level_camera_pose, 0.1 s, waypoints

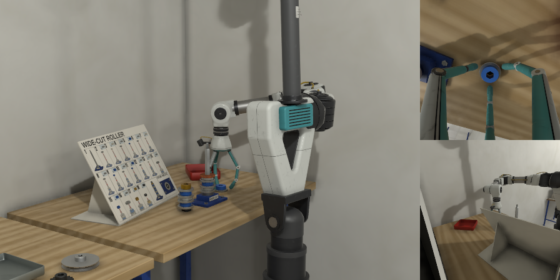R 40 586 2287, 0 100 0, 65 0 76, 65, tips 0 -39 200, 34 20 199, -34 20 199. Base. Camera 606, 0 17 98, 100 0 0
R510647822500600500565500576065t500500500i500500500m500500500 B500500500

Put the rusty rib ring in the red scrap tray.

R510631821500600500565500576066
